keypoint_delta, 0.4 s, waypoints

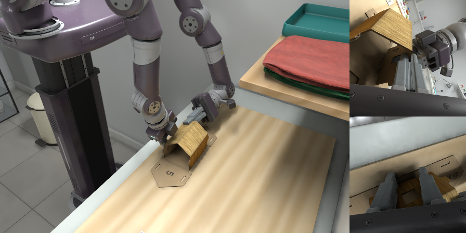R -11 613 658, 28 91 29, 47 -40 79, 39. L 47 558 680, -62 9 -78, -46 -84 27, 2. Base. Camera 646, 0 61 79, 100 0 0

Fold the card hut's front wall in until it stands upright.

R500505499499501499503497505 L499503500502507499499499501 B500500500
